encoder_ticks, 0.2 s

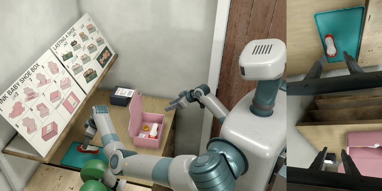R joints 8 14 10 108 27 -73 -15, 658 -348 987, 71 15 -68, -20 98 0, 50. L joints 55 3 -43 50 16 -79 55, 838 142 967, 37 17 -91, -43 90 0, 64. Torso joints 925. Base. Camera -138 740 2159, 53 -57 -63, -75 -66 -4
2140,2209,2158,3280,2352,1221,1876,50,2671,2088,1557,2612,2234,1144,2677,64,925,0,0,2048

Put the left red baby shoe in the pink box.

2140,2209,2158,3280,2352,1221,1876,50,2688,2046,1555,2463,2227,1255,2653,69,925,0,0,2048
